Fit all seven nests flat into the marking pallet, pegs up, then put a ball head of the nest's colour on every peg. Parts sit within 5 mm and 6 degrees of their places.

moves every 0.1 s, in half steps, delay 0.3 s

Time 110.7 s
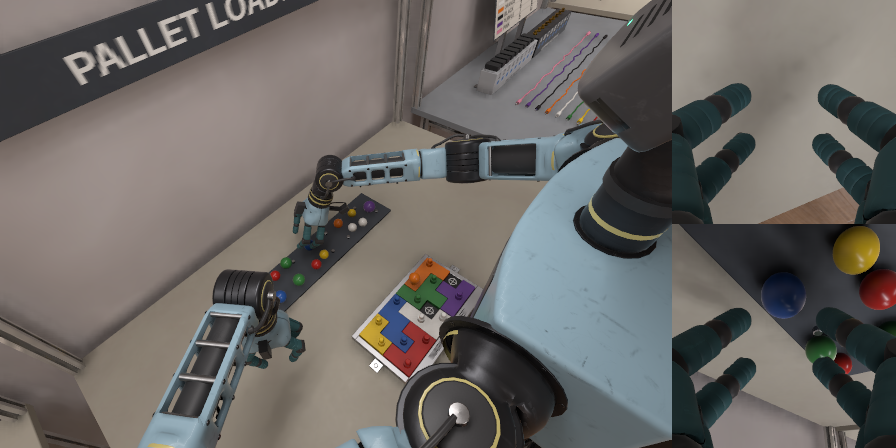C549 R458681399460591488528500404038t519473631i519527631m481528631r481473631e556620398 L454657314500600500598500520040t518528631i519472631m481472631r481528631e452588239

hold
hold
Rt500505500i500495500m500495500r500504500
hold
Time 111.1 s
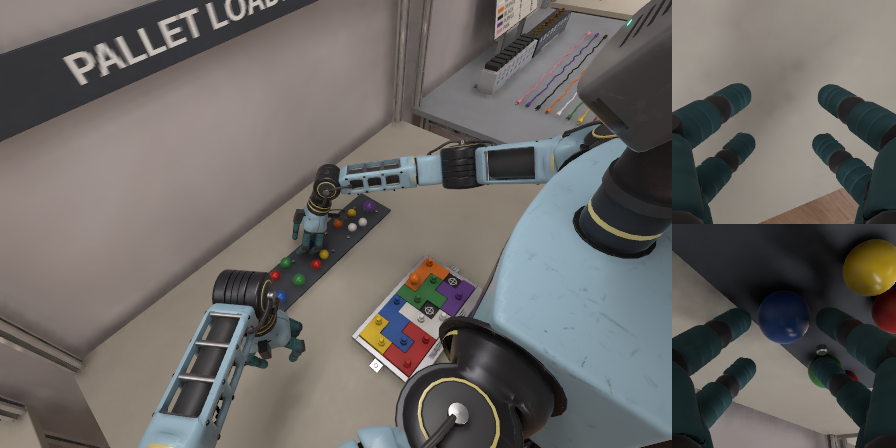C549 R457686399460591488528500404038t519473631i519527631m481528631r481473631e554621395 L454657314500600500598500520040t518528631i519472631m481472631r481528631e452588239

Rt500505500i500495500r500505500
Rt500505500i500495500m500495500r500504500
Rt500501500i500499500m500495500r500504500
Rr500504500
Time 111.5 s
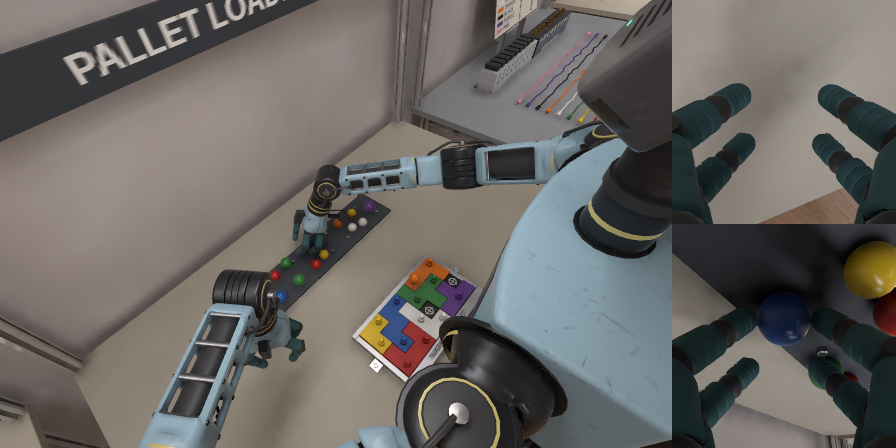C549 R457686399460591488528500404030t519477631i519524631m481523631r481476631e554621395 L454657314500600500598500520040t518528631i519472631m481472631r481528631e452588239

Rm500495500r500504500
Rm500495500r500504500
Rr500504500
Rm500495500r500504500
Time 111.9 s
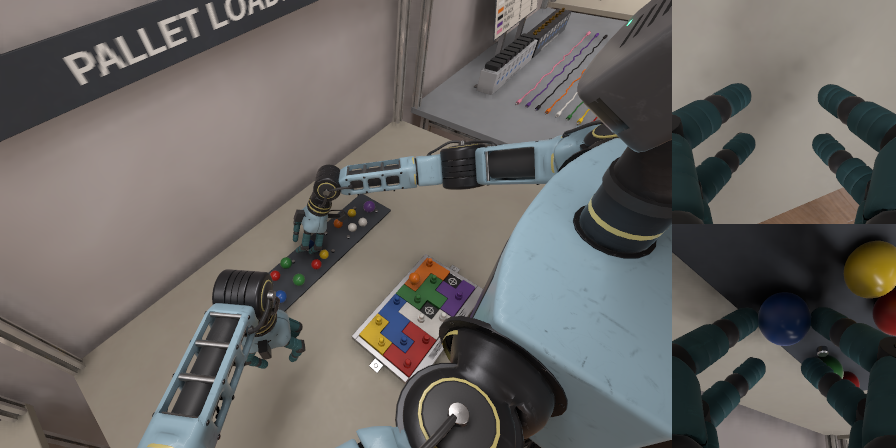C549 R457686399460591488528500404030t519477631i519524631m481519631r481480631e554621395 L454657314500600500598500520040t518528631i519472631m481472631r481528631e452588239

Rm500495500r500504500
Rr500499500
Rm500495500
Rm500495500
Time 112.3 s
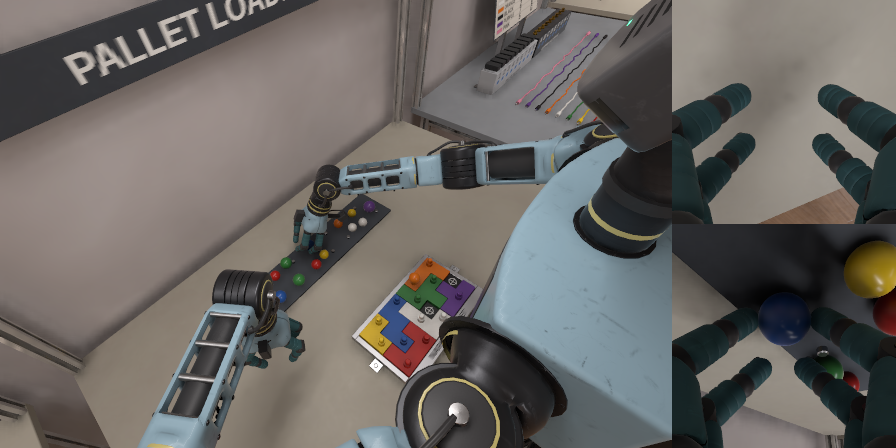C549 R457686399460591488528500404030t519477631i519524631m481513631r481485631e554621395 L454657314500600500598500520040t518528631i519472631m481472631r481528631e452588239

hold
Rm500495500
Rt500503499i500496499m500498499r500503499
Rt500507498i500490497m500493496r500509497
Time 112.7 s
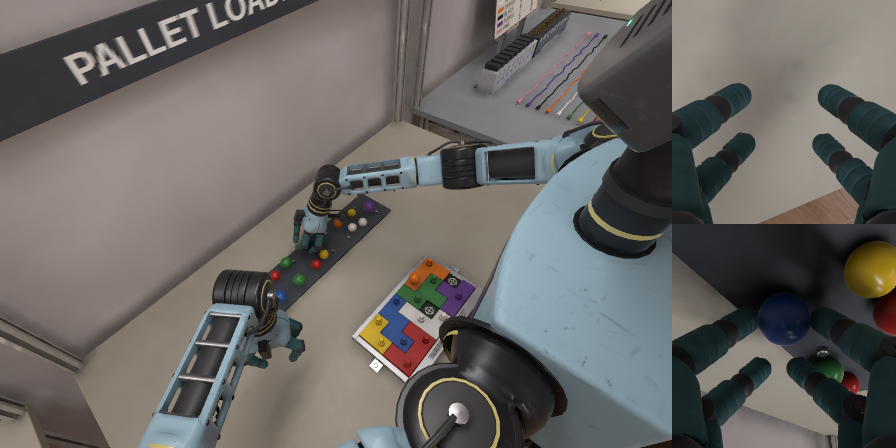C549 R457686399460591488528500404030t519477631i519524631m481508631r481483631e554621395 L454657314500600500598500520040t518528631i519472631m481472631r481528631e452588239

Rt500510497i500484495m500489494r500514495
R503488500t500510497i500484495m500489494r500513495
R503466500t500510497i500484495
R508440497r500508497
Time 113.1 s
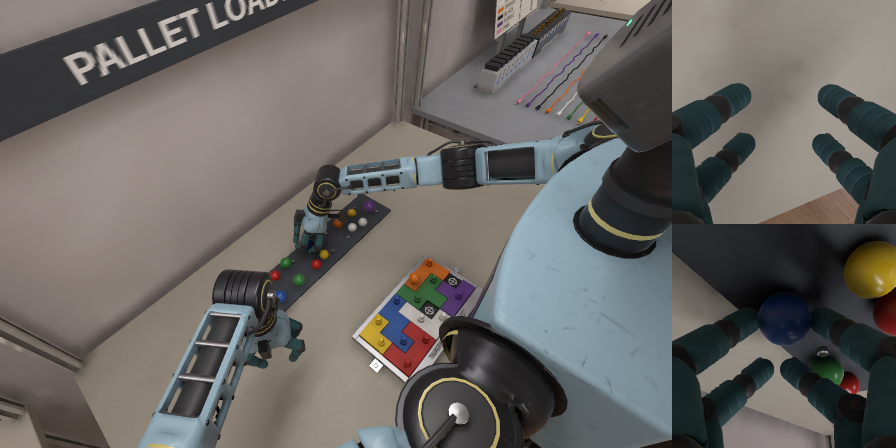C549 R457686399460591488528500404027t519479631i519522631m481502628r481489629e554621395 L454657314500600500598500520040t518528631i519472631m481472631r481528631e452588239

R517416489500496500500
R541416470500486500500
R572436442499472501500
R601462420497462500500
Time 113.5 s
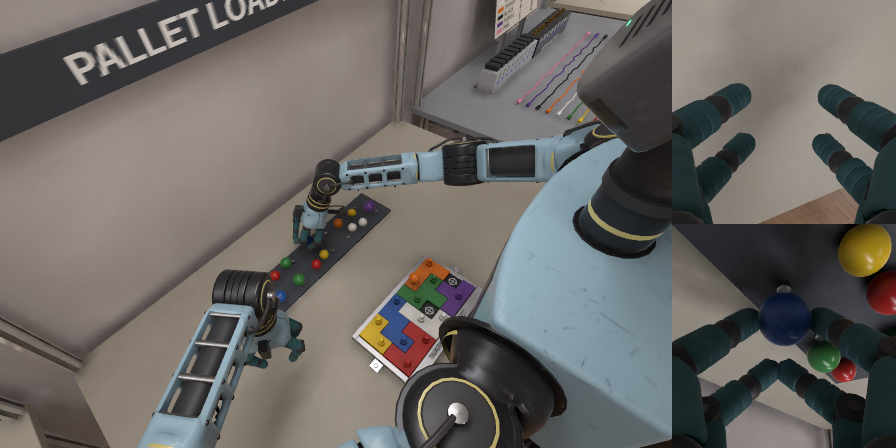C549 R458678399459591488528500404026t519479631i519522631m481502628r481490629e556619399 L454657314500600500598500520040t518528631i519472631m481472631r481528631e452588239

R619482407499456499500
R625490402499452499500
R628494399499450499500
R628496396497450497500
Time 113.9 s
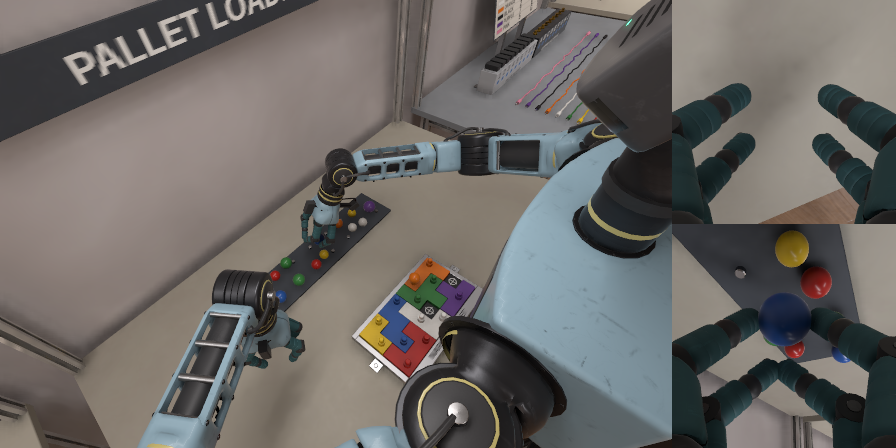C549 R471670388461590482544501410026t519479631i519522631m481502628r481490629e569621406 L454657314500600500598500520040t518528631i519472631m481472631r481528631e452588239

R628498396497450497500
R628498396497450497500
R628498396499450499500e554498512
R618500403499454499500
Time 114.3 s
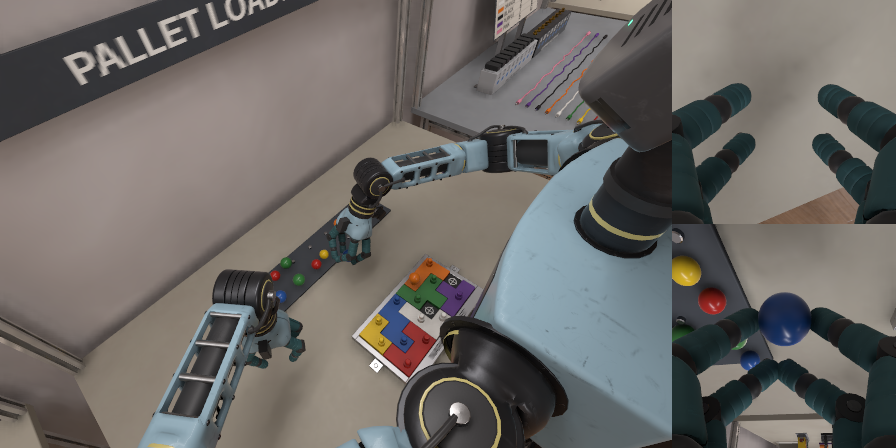C549 R491669371467591473567501425026t519479631i519522631m481502628r481490629e582623409 L454657314500600500598500520040t518528631i519472631m481472631r481528631e452588239

R604510417499460499500
R577524438497470497500
R547538462497480497500
R524540482
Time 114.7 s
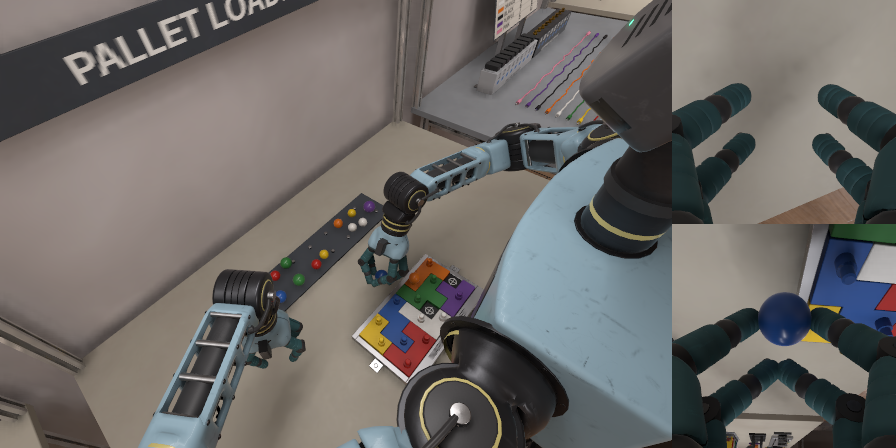C549 R510669355476591466583502445026t519479631i519522631m481502628r481490629e590623410 L454657314500600500598500520040t518528631i519472631m481472631r481528631e452588239

hold
R506512497
hold
hold
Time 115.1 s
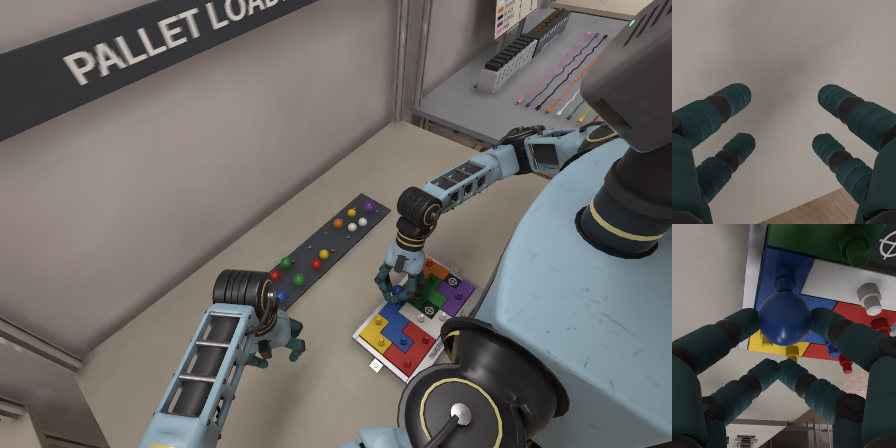C549 R515675350480591463588500452026t519479631i519522631m481502628r481490629e592625409 L454657314500600500598500520040t518528631i519472631m481472631r481528631e452588239

hold
R500500500
R497500500
R497502500
R500504500
R501508499
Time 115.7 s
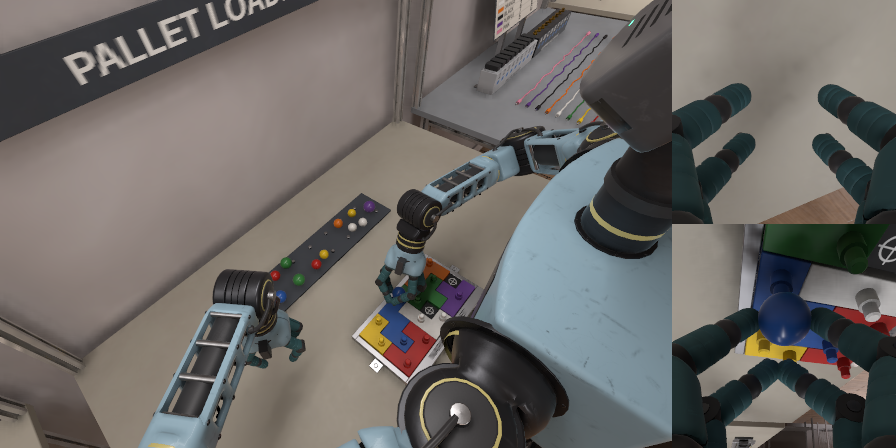C549 R515675350480591463588500452026t519479631i519522631m481502628r481490629e592625409 L454657314500600500598500520040t518528631i519472631m481472631r481528631e452588239

R501510499
R501512499
R503512500
R503512500
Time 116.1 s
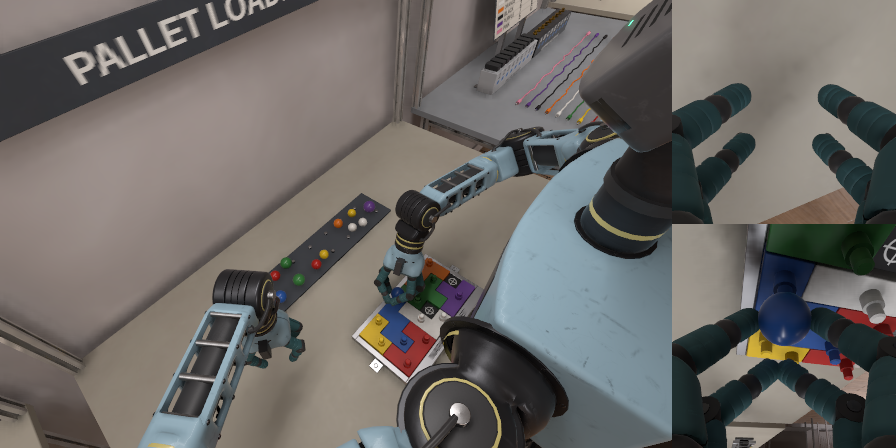C549 R515676350480591463588500452026t519479631i519522631m481502628r481490629e592625409 L454657314500600500598500520040t518528631i519472631m481472631r481528631e452588239

R503512500
hold
R503506500
R503502500
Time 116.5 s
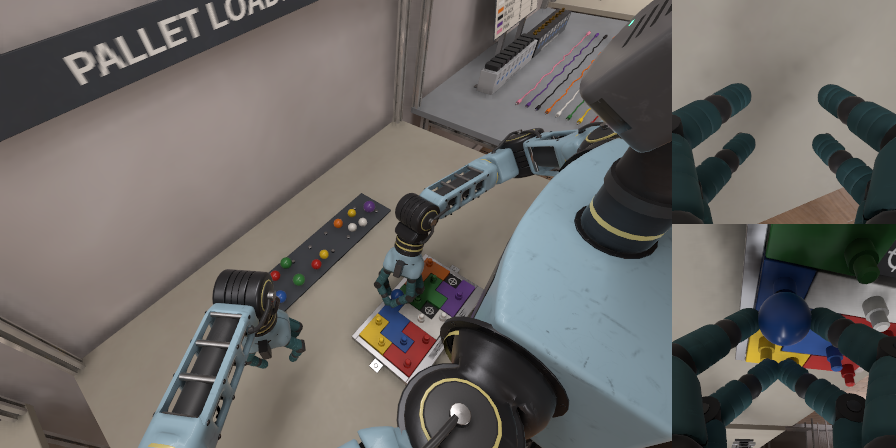C549 R515678350480591463588500452026t519479631i519522631m481502628r481490629e592626408 L454657314500600500598500520040t518528631i519472631m481472631r481528631e452588239

hold
hold
Rt500505499i500492498m500496498r500504498
Rt501500500i500501500m500501500r500501500
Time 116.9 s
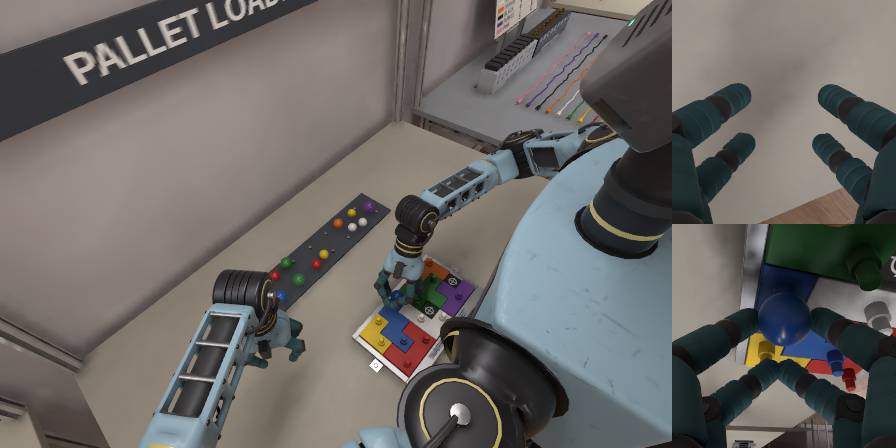C549 R515679350480591463588500452026t519479631i519522631m481502628r481490629e592626408 L454657314500600500598500520040t518528631i519472631m481472631r481528631e452588239

Rt500498500i500502500m500502500r500498500
Rt500496500i500504500m500504500r500496500
Rt500491500i500508500m500515501r500487501
Ri500508500m500521502r500486501
Rt500497500i500502500m500520502r500488502
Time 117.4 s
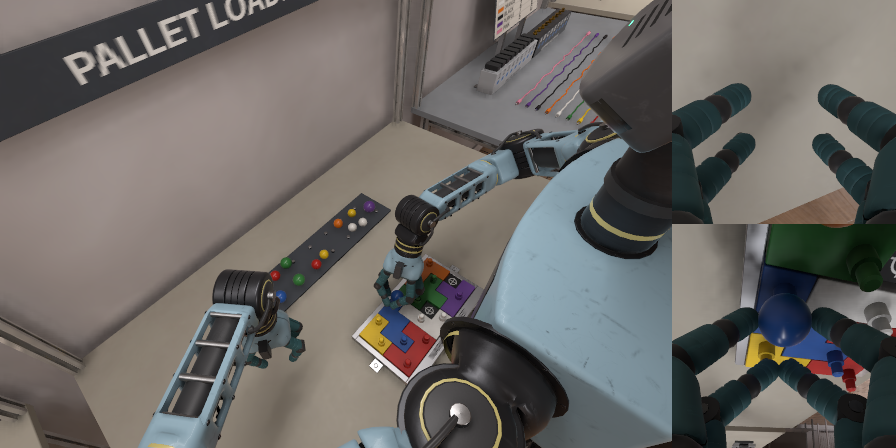C549 R515679350480591463588500452031t519477631i519524631m481504628r481488629e592626408 L454657314500600500598500520040t518528631i519472631m481472631r481528631e452588239

Rt500501500r500493501
R503486500i500497500m500507501r500496501
R503466500
R497446511500504500500t500501500i500498500m500498500r500502500
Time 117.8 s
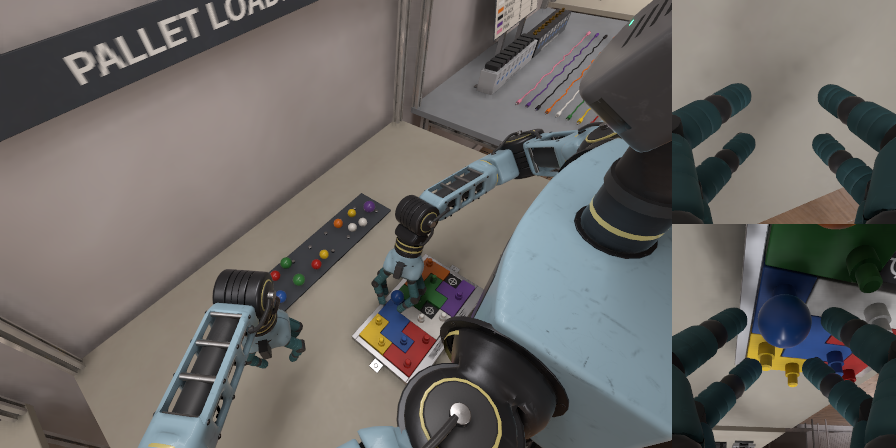C549 R515679350480591463588500452042t519471631i519529631m481524630r481475631e592626408 L454657314500600500598500520040t518528631i519472631m481472631r481528631e452588239

R484432532500510500500t500505499i500493498m500491498r500508498
R467442566500522500500t500502500i500497500m500497500r500503500
R450468600500534500500t500505499i500492498m500493498r500507498
R439492626500542500500t500500501i500501501m500504501r500497501
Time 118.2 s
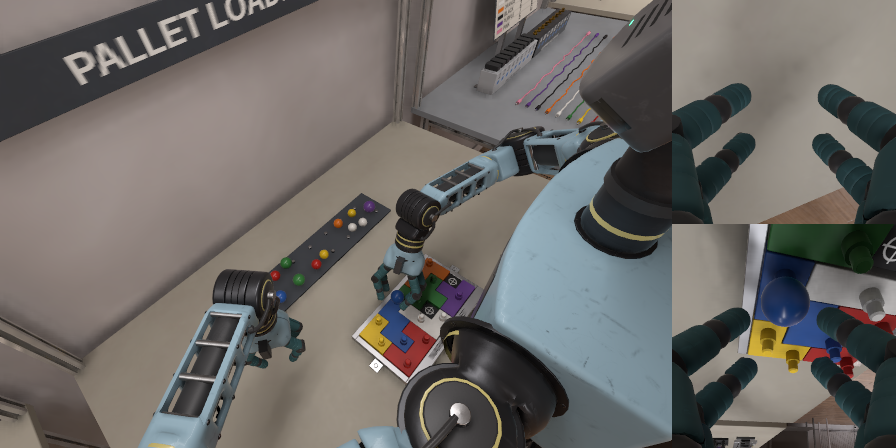C549 R514672352479591463587500450037t519473631i519527631m481524631r481475631e592624410 L454657314500600500598500520040t518528631i519472631m481472631r481528631e452588239

R431506638500546500500
R430512643501548501500
R429516644501548501500
R429520644501548501500
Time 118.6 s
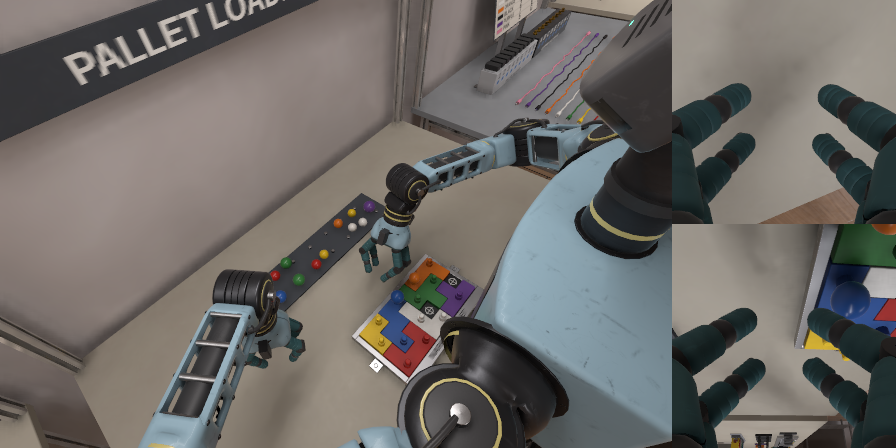C549 R505669370472591468575499433031t519475631i519523631m481523631r481477630e592620412 L454657314500600500598500520040t518528631i519472631m481472631r481528631e452588239

R429522644501548501500r500499500
R430522643501548501500
R433522637504548501500
R441520620504542501500
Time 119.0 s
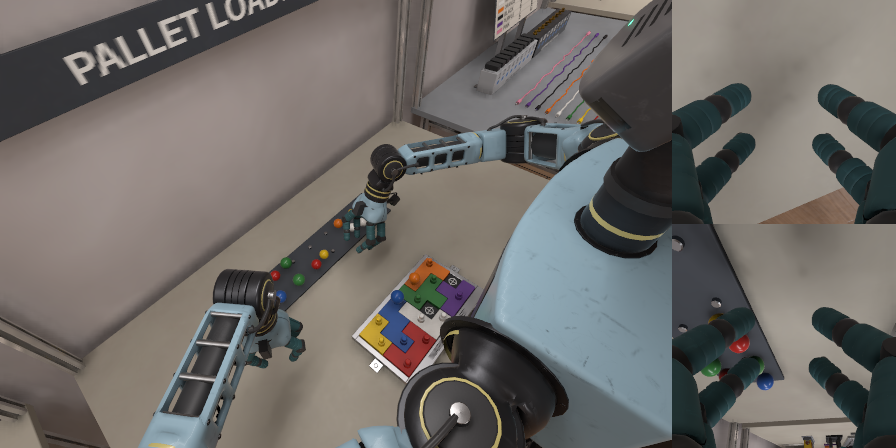C549 R493672394465590476555499416034t519475631i519525631m481525631r481475631e588620412 L454657314500600500598500520040t518528631i519472631m481472631r481528631e452588239

R454516593504534501500
R471510562503522500500
R486506534
R496502513501506501500
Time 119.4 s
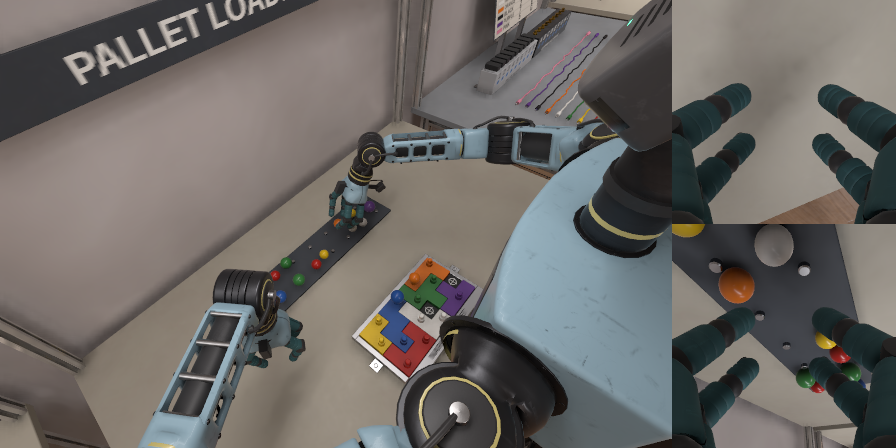C549 R483675413461591484535499406034t519475631i519525631m481525631r481475631e582619411 L454657314500600500598500520040t518528631i519472631m481472631r481528631e452588239

hold
hold
hold
R497514500
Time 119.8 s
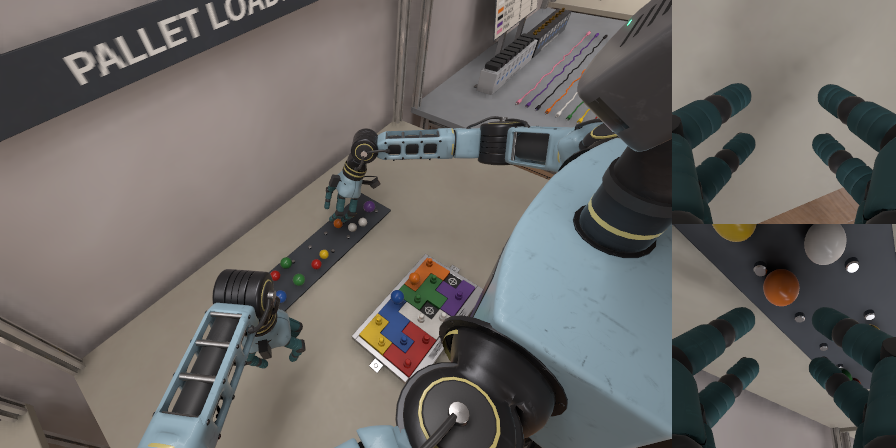C549 R481676419459591488528499404034t519475631i519525631m481525631r481475631e578619411 L454657314500600500598500520040t518528631i519472631m481472631r481528631e452588239

R493528499
R489542497
R489546494
R492542494
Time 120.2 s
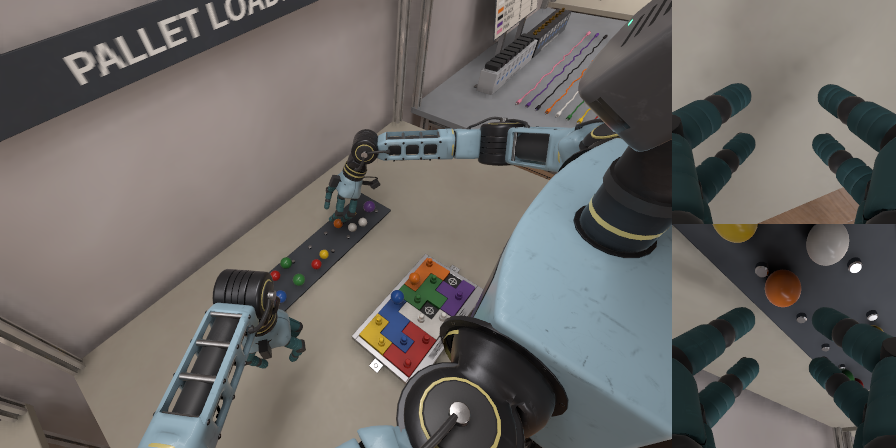C549 R480678419459591488528500404034t519475631i519525631m481525631r481475631e577619410 L454657314500600500598500520040t518528631i519472631m481472631r481528631e452588239

R494534494
R499520499
hold
hold
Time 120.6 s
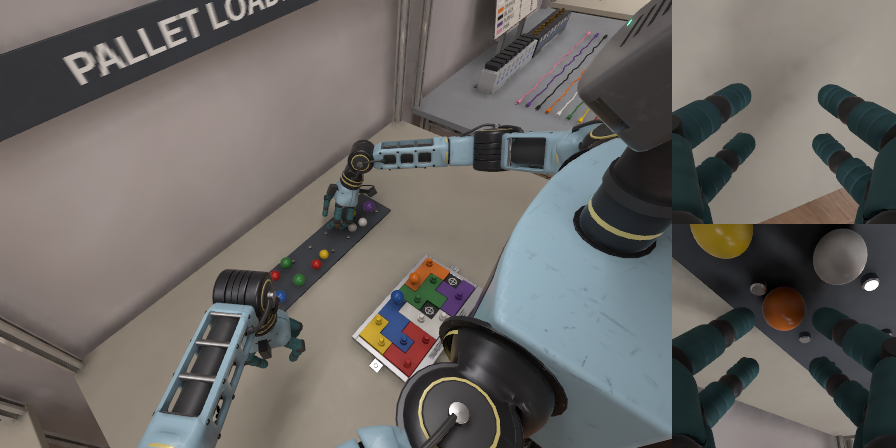C549 R478685418459591488528499404034t519475631i519525631m481525631r481475631e574622407 L454657314500600500598500520040t518528631i519472631m481472631r481528631e452588239

Rt500506500i500495500m500495500r500505500
hold
Rt500506500i500495500m500495500r500505500
Rt500506500i500495500m500495500r500505500
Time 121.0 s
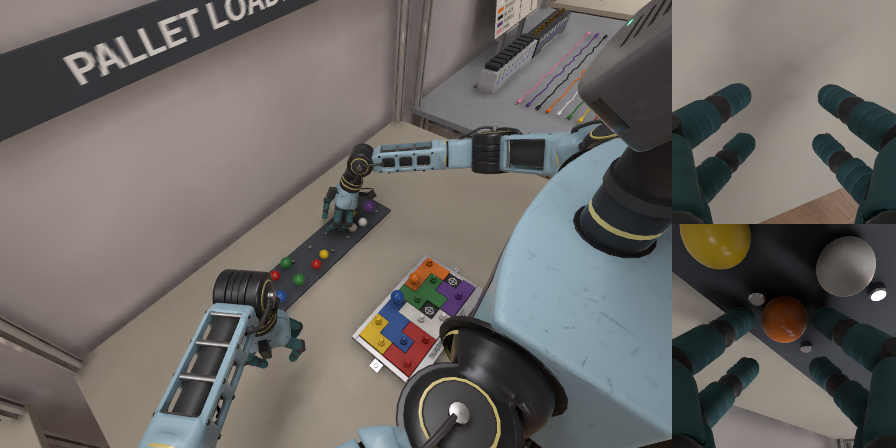C549 R478686418459591488528500404032t519476631i519524631m481525631r481475631e574622407 L454657314500600500598500520040t518528631i519472631m481472631r481528631e452588239

Rt500501500i500499500m500495500r500505500
Rm500495500r500505500
R501500499m500495500r500505500
Ri500499499m500495500r500505500
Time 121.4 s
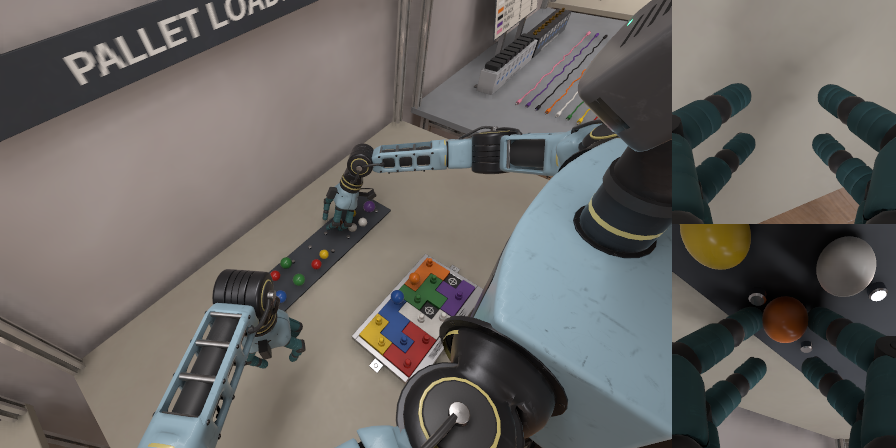C549 R478686419459591488528500404024t519481632i519522632m481518631r481481631e574622407 L454657314500600500598500520040t518528631i519472631m481472631r481528631e452588239

Rm500495500r500505500
Rm500495500r500505500
Rm500495500r500505500
Rm500495500r500505500
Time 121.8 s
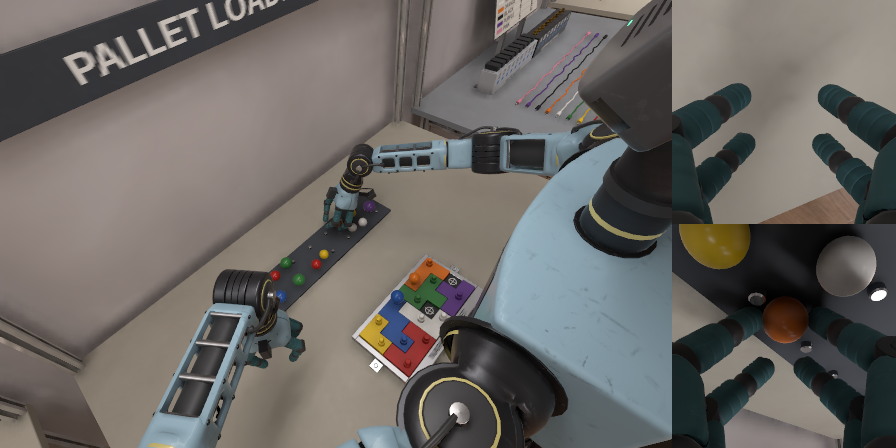C549 R478686418459591488528500404025t519480632i519522631m481513631r481487631e573622407 L454657314500600500598500520040t518528631i519472631m481472631r481528631e452588239

Rm500495500r500505500
Rm500495500r500505500
Rt500505498i500494498m500496498r500504498
Rt500509497i500489497m500491495r500509495
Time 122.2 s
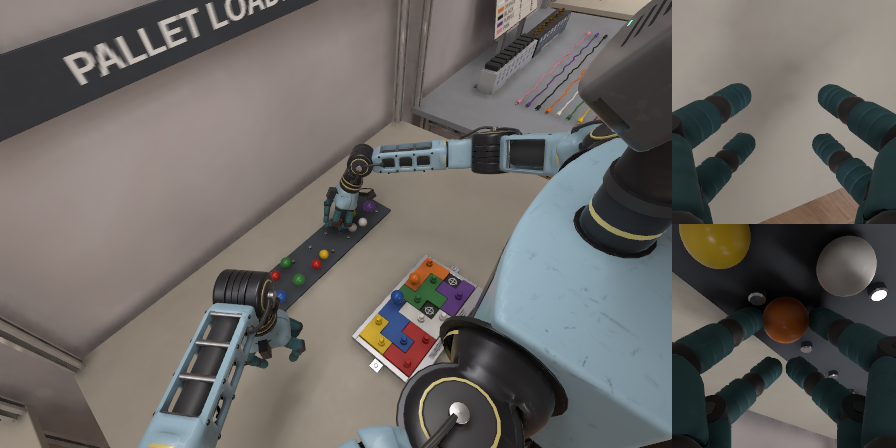C549 R478686418459591488528500404026t519480632i519522631m481508631r481492631e573622407 L454657314500600500598500520040t518528631i519472631m481472631r481528631e452588239

Rt500512496i500484495m500487492r500513492
R503486500t500509497i500487496m500490494r500510494
R503466500t500505498i500491497m500495497r500505497
R507440496500496500500t500503499i500493498m500496498r500504498
R517416489500490500500
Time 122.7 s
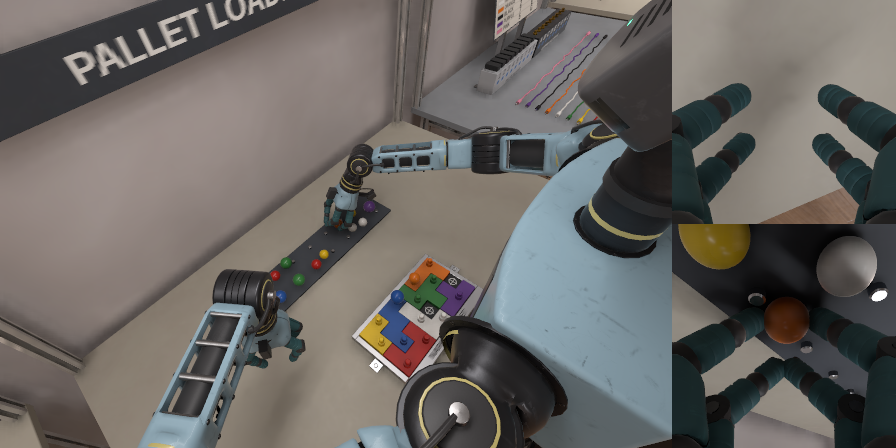C549 R478687418459591488528500404022t519483631i519521631m481506630r481494630e574622407 L454657314500600500598500520040t518528631i519472631m481472631r481528631e452588239

R543416472500476500500t500505499i500492498m500495498
R579438449500456500500t500506498i500490497m500493497r500506497
R609462431500438500500t500507498i500489497m500492497r500508497
R628482419499426499500t500508498i500487496m500491496r500509496
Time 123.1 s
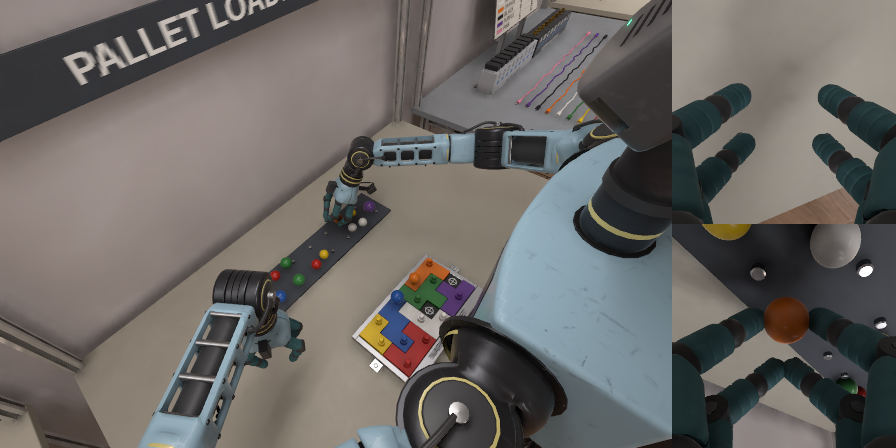C549 R479677417460591487531500405023t519482631i519521631m481506630r481494630e578619411 L454657314500600500598500520040t518528631i519472631m481472631r481528631e452588239

R633492413499420499500t500509497i500486495m500489495r500511495
R635496412499418499500i500484495m500488494r500512494
R633496410499418499500
R635496409497418497500
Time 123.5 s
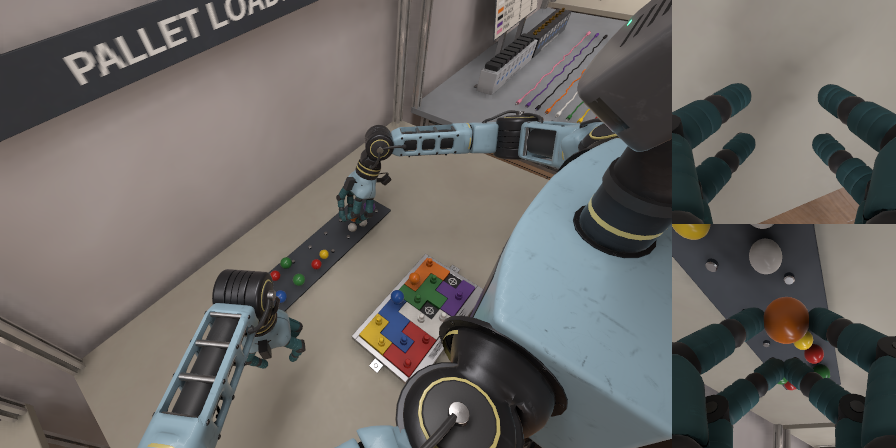C549 R495670406465591476560501420022t519482631i519521631m481506630r481494630e593617414 L454657314500600500598500520040t518528631i519472631m481472631r481528631e452588239

R635496409497418497500i500485495
R636496410497418497500
R625500416497424497500
R609510426497434497500
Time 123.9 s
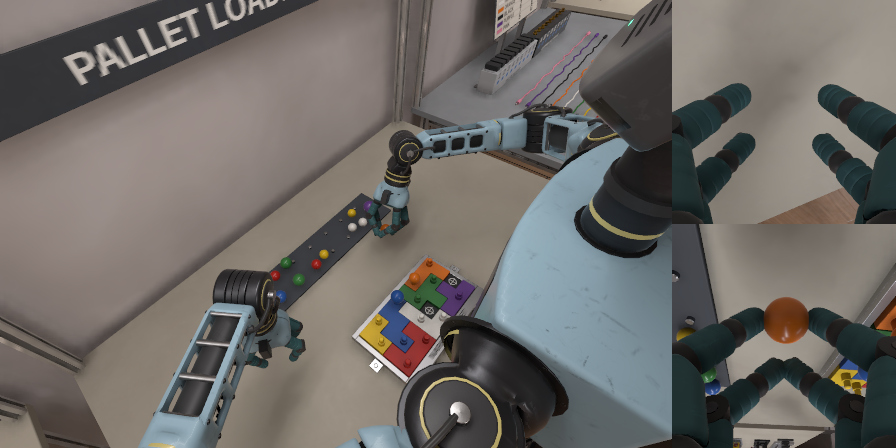C549 R517670391480591464589502454022t519482631i519521631m481506630r481494630e606614415 L454657314500600500598500520040t518528631i519472631m481472631r481528631e452588239

R581524445497450497500
R550538468499470499500
R526538483
R510526493t500506498i500489497m500493497r500507497
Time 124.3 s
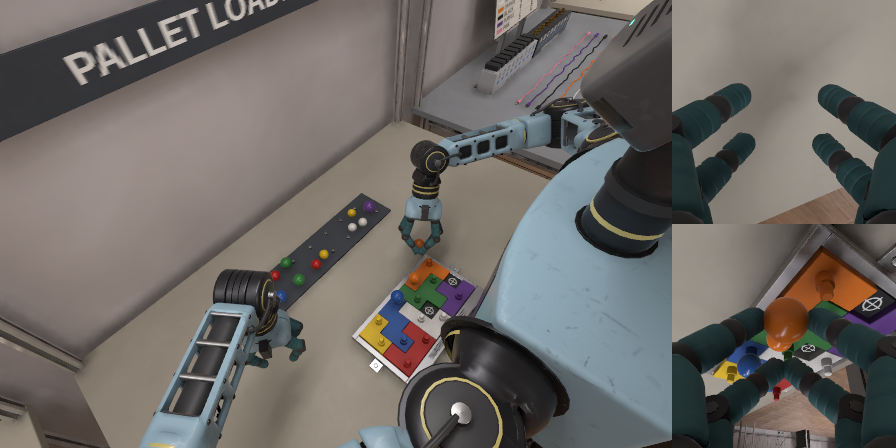C549 R536670378496591459600501492022t519482631i519521631m481506630r481494630e614611414 L454657314500600500598500520040t518528631i519472631m481472631r481528631e452588239

Rt500504499i500493498m500496498r500504498
hold
hold
hold
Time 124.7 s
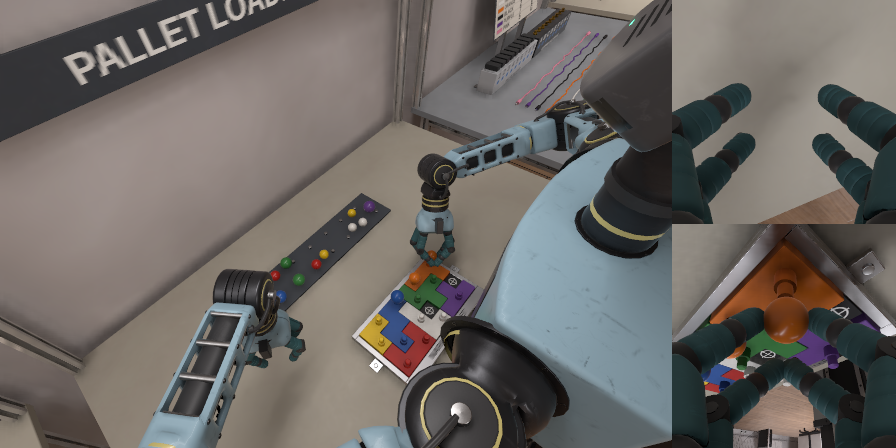C549 R541676375500591458600500502022t519482631i519521631m481506630r481494630e614613413 L454657314500600500598500520040t518528631i519472631m481472631r481528631e452588239

hold
R500500503
R500502503
R500506500
R501508499e496498501
